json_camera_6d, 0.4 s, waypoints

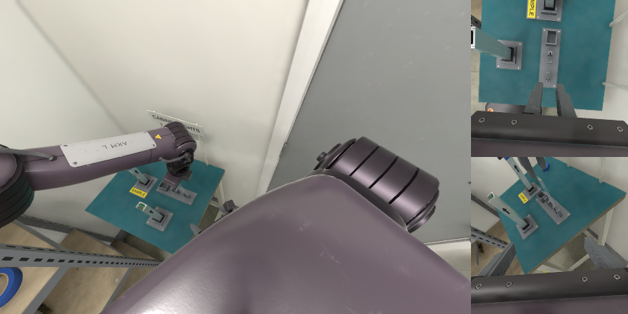R -94 212 591, -63 -4 77, 74 -32 59, 110. L -222 87 652, -30 42 85, 37 -77 51, 20. Base. Head -39 56. Camera 793, 0 -55 -84
{"right": {"position": [-0.094, 0.212, 0.591], "rotation": [-0.225, -0.948, -0.226, 0.742, -0.317, 0.590], "gripper": 0.110}, "left": {"position": [-0.222, 0.087, 0.652], "rotation": [-0.880, -0.470, -0.073, 0.370, -0.774, 0.514], "gripper": 0.020}, "base": [0.000, 0.000, 0.000], "head": [-0.685, 0.985]}

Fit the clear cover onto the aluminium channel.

{"right": {"position": [-0.094, 0.212, 0.591], "rotation": [-0.225, -0.948, -0.227, 0.742, -0.317, 0.590], "gripper": 0.110}, "left": {"position": [-0.231, 0.100, 0.672], "rotation": [-0.881, -0.467, -0.070, 0.372, -0.777, 0.508], "gripper": 0.020}, "base": [0.000, 0.000, 0.000], "head": [-0.685, 0.985]}
